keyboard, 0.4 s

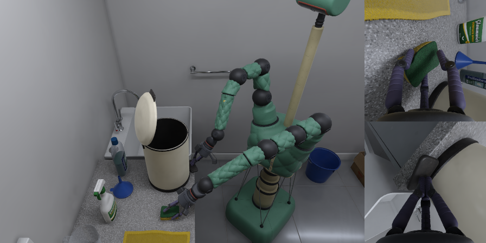R 20 1172 985, -61 75 -24, -4 -33 -94, 2. L -107 1172 669, -76 62 -21, -59 -79 -17, 55. Camera 2114, -2 65 76, 100 4 0

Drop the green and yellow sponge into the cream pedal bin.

R> x1 L> d10 r62 w8 x1
